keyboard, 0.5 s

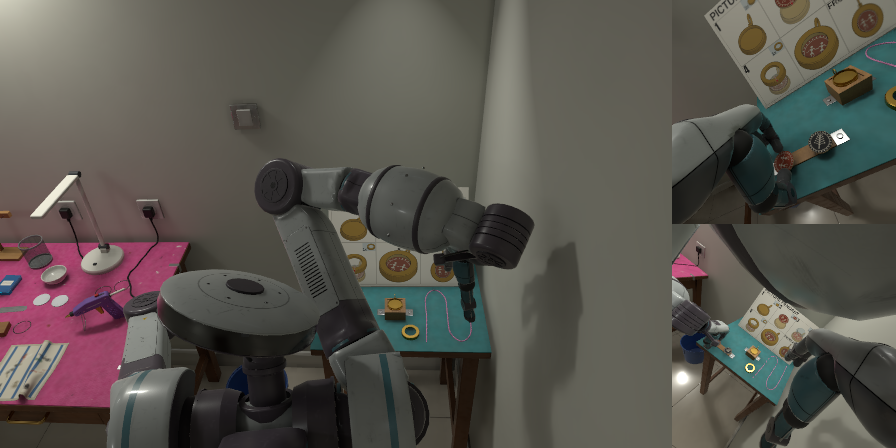R 195 763 766, 0 100 0, -6 0 100, 119, tips 21 -14 152, 30 130 154, 6 130 155. L -94 1132 987, -1 100 0, 0 0 -100, 16, tips 24 -32 134, 26 -83 135, 8 -54 90. Base. Camera 1145, -5 60 80, 100 8 0

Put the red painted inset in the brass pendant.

L> d15 r23 w8 e6 x15 thumb 0 -1 0 index 1 2 0 middle 0 0 -5
